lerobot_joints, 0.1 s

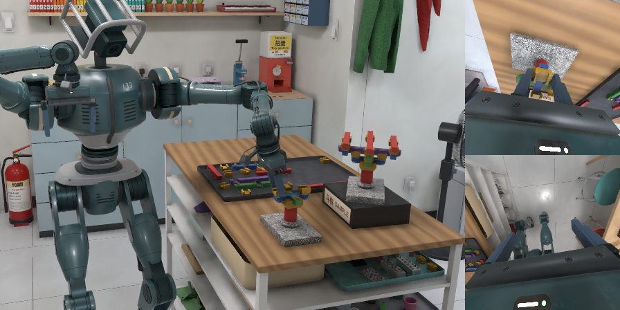R joints 128 45 -99 109 -59 98 -115, 378 -175 1143, 0 0 -100, 0 -100 0, 110. L joints 95 51 -100 79 80 -90 -70, 542 393 944, 4 26 -96, -99 14 0, 40. Torso joints 381. Base. Camera 1958 -463 1551, -86 42 -29, 44 90 2
{"right_j1.pos": 128.1, "right_j2.pos": 45.0, "right_j3.pos": -99.2, "right_j4.pos": 109.5, "right_j5.pos": -58.8, "right_j6.pos": 98.2, "right_j7.pos": -115.5, "right_grip.pos": 100, "left_j1.pos": 94.9, "left_j2.pos": 51.1, "left_j3.pos": -99.9, "left_j4.pos": 79.0, "left_j5.pos": 79.6, "left_j6.pos": -89.8, "left_j7.pos": -69.5, "left_grip.pos": 36, "t1.pos": 381.4, "forward.pos": 0.0, "left.pos": 0.0, "turn_left.pos": 0.0}

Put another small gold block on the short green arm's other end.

{"right_j1.pos": 128.1, "right_j2.pos": 45.0, "right_j3.pos": -99.1, "right_j4.pos": 109.5, "right_j5.pos": -58.8, "right_j6.pos": 98.2, "right_j7.pos": -115.4, "right_grip.pos": 100, "left_j1.pos": 96.8, "left_j2.pos": 53.0, "left_j3.pos": -99.0, "left_j4.pos": 80.8, "left_j5.pos": 80.0, "left_j6.pos": -92.1, "left_j7.pos": -70.4, "left_grip.pos": 36, "t1.pos": 381.4, "forward.pos": -0.1, "left.pos": 0.1, "turn_left.pos": 0.0}
